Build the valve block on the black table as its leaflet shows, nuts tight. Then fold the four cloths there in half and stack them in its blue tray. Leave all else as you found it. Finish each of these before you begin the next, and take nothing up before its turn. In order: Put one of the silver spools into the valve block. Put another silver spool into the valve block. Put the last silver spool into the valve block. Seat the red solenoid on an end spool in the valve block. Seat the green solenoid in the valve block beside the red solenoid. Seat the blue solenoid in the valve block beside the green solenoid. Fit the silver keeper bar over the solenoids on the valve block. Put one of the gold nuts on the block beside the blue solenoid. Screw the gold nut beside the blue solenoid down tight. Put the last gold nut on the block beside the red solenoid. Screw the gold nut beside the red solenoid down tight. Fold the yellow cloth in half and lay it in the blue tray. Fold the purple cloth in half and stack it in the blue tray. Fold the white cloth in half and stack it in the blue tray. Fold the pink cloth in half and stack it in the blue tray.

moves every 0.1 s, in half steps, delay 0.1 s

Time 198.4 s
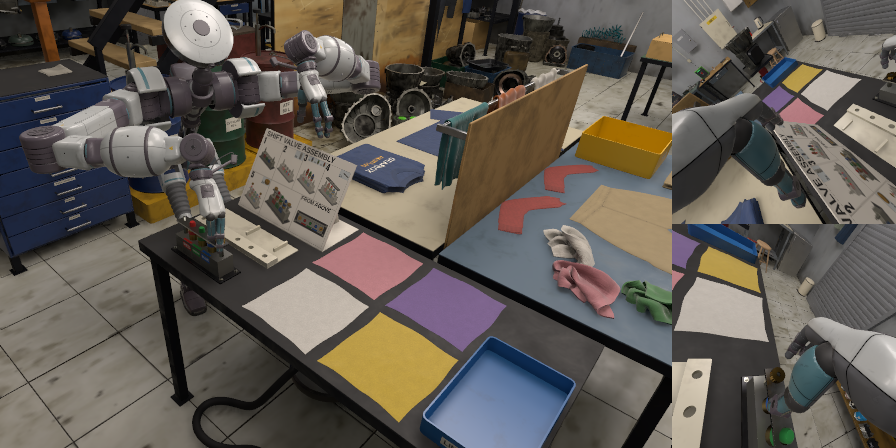C533 R423703543501600500535500406054t521507654i521608655m509554593e297656576 L484650636500600500445500584119t522514652i530370654m506370654e532640746

R498502501501438498500
R498502499501436498500t499502499
R497502497501440498500t499503499
R497502497501444498500t499503499
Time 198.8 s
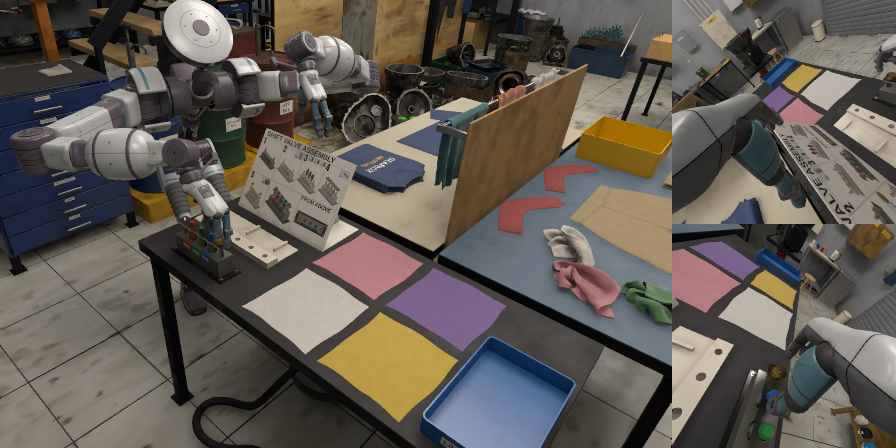C533 R423702544501600501571500430054t522506654i521608655m509554593e290659578 L484650636500600500445500584119t522514652i530370654m506370654e532640746

R500500500502446499500
R500500500502454499500t500500501
R500500500501474498500t500499501
hold
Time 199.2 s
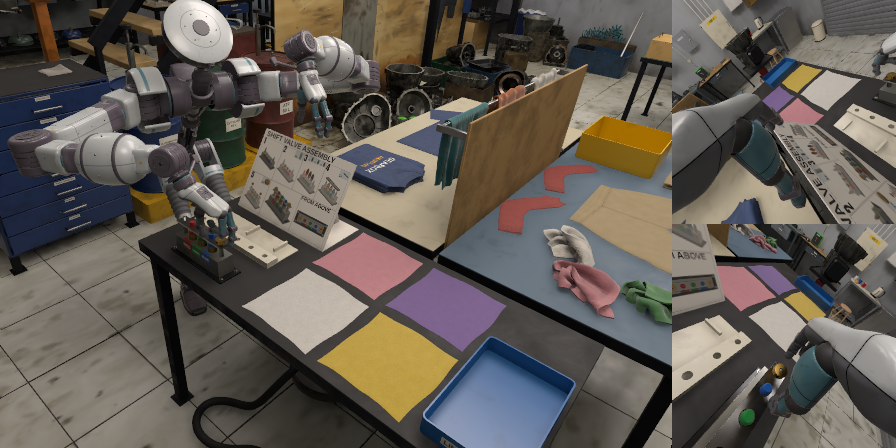C533 R422703543501600502592500460052t521509653i521608655m509554593e288661579 L484650636500600500445500584119t522514652i530370654m506370654e532640746

hold
R502500501
hold
hold
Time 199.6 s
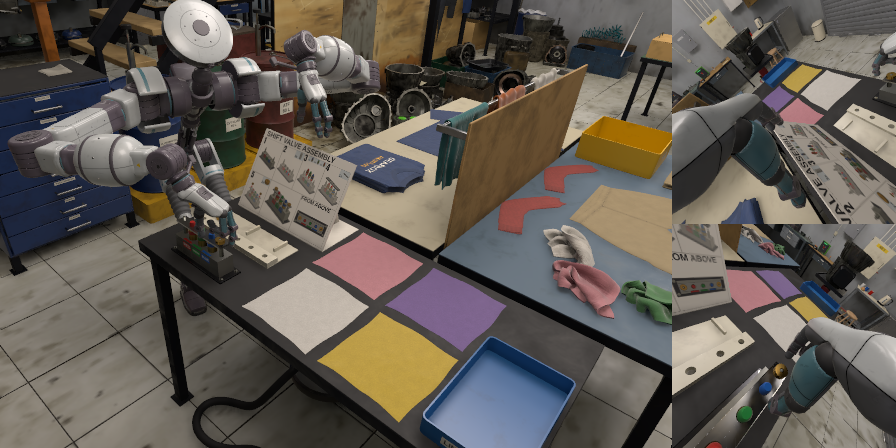C533 R423702544501600502593499463053t521508654i521608655m509554593e288661579 L483650636500600500445500584119t522514652i530370654m506370654e532640746

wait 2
Rt500501500i500498500
Rt500503500i500496500
hold
Rt500503500i500496500
Rt500503500i500496500
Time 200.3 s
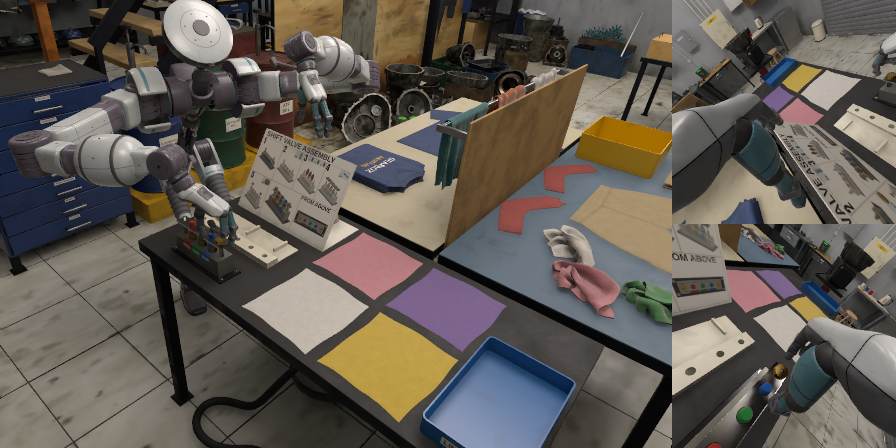C533 R423703544501600502593499463049t521510654i521604655m509554593e288661579 L484650636500600500445500584119t522514652i530370654m506370654e532640746

Rt500503500i500496500
Rt500503500i500496500
Rt500503500i500495500
Rt500504500i500495500
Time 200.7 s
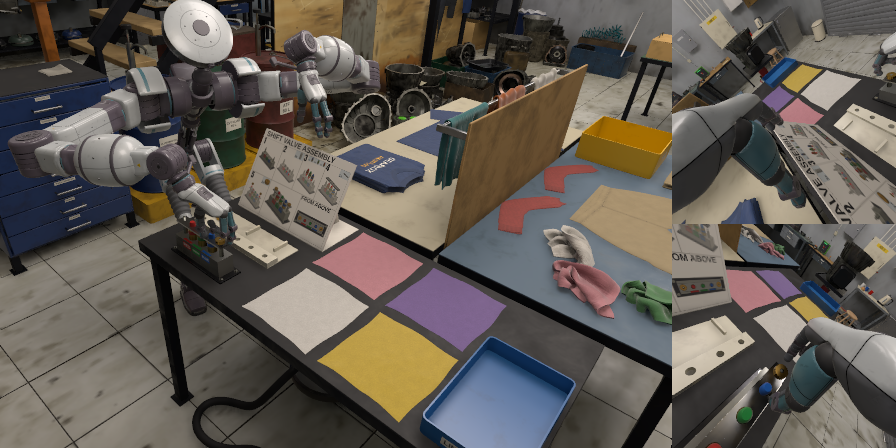C533 R423703544501600502593499463043t521514654i521599655m509554593e288661579 L484650636500600500445500584119t522514652i530370654m506370654e532640746

Rt500504500i500495500
Rt500504500i500495500
Rt500504500i500494500
Rt500504500i501494500
